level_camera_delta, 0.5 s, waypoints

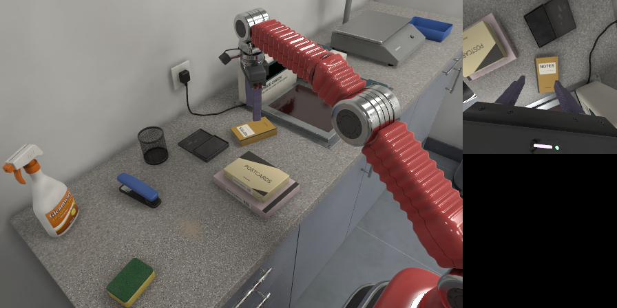R 37 641 936, 0 100 0, -19 0 98, 79. Camera 1677, -3 66 75, 100 5 0

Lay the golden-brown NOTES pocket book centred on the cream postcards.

R502539535500474500532
